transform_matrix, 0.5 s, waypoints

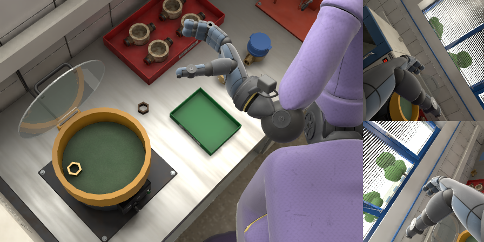R 341 -313 756, 98 -17 6, -16 -98 -15, 83, tips 17 -11 104, 26 92 107, 7 92 107. L 413 52 495, -3 -98 17, -100 4 8, 83, tips 17 11 104, 26 -92 107, 7 -92 107. Camera 394 113 1408, -6 -41 -91, -100 1 6
right matrix: -0.083 -0.155 0.984 0.341 -0.137 -0.977 -0.165 -0.313 0.987 -0.148 0.060 0.756; gripper: 0.083; thumb: 0.017 -0.011 0.104; index: 0.026 0.092 0.107; middle: 0.007 0.092 0.107
left matrix: 0.084 -0.996 -0.028 0.413 0.171 0.042 -0.984 0.052 0.982 0.078 0.174 0.495; gripper: 0.083; thumb: 0.017 0.011 0.104; index: 0.026 -0.092 0.107; middle: 0.007 -0.092 0.107

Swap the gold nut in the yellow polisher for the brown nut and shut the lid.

right matrix: 0.038 -0.116 0.993 0.367 -0.649 -0.758 -0.064 -0.332 0.759 -0.642 -0.104 0.679
left matrix: 0.083 -0.996 -0.028 0.413 0.171 0.042 -0.984 0.052 0.982 0.077 0.174 0.495
